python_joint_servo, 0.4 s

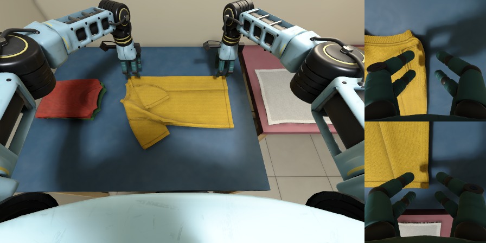R joints 82 14 -91 41 -93 82 -153, 626 -166 815, 0 0 -100, 100 0 0, 33, tips 19 -25 131, 19 25 131, -19 24 131, -19 -25 131. L joints 88 18 -105 43 -80 77 25, 626 198 814, 0 0 -100, 100 0 0, 33, tips 19 25 131, 19 -24 131, -19 -24 131, -19 24 131. Torso joints 627. Base. Head 0 62. Camera 120 0 1308, 47 0 -88, 0 -100 0
right.servo_j([1.435, 0.249, -1.585, 0.709, -1.622, 1.434, -2.679])
right.gripper.move(0.033)
right.move_thumb(0.019, -0.025, 0.131)
right.move_index(0.019, 0.025, 0.131)
right.move_middle(-0.019, 0.024, 0.131)
right.move_ring(-0.019, -0.025, 0.131)
left.servo_j([1.533, 0.317, -1.840, 0.758, -1.390, 1.344, 0.428])
left.gripper.move(0.033)
left.move_thumb(0.019, 0.025, 0.131)
left.move_index(0.019, -0.024, 0.131)
left.move_middle(-0.019, -0.024, 0.131)
left.move_ring(-0.019, 0.024, 0.131)
torso.move(0.627)
base.move(0.000, 0.000, 0.000)
head.move(-0.002, 1.077)

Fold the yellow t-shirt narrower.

right.servo_j([1.504, 0.331, -1.569, 0.869, -1.607, 1.510, -2.603])
right.move_thumb(0.018, -0.025, 0.131)
right.move_ring(-0.019, -0.024, 0.131)
left.servo_j([1.622, 0.393, -1.828, 0.906, -1.387, 1.406, 0.494])
left.move_ring(-0.019, 0.025, 0.131)
